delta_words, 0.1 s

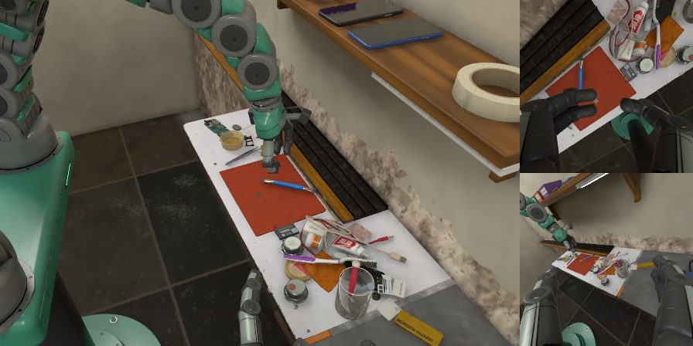R 52 459 272, 42 30 86, 82 28 -50, 126, tips 0 -75 146, 12 74 147, -12 74 147. L 42 595 730, 20 98 3, -29 9 -95, 29, tips 0 26 129, 12 -20 131, -12 -20 131. Camera 761, 0 65 76, 100 0 0

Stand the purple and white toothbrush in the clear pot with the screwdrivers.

R right 0 tipaway 0 L right 30 down 32 near 41 tipnear 1 ccw 9 tipleft 2 close 7t500495500i500503499m500503499
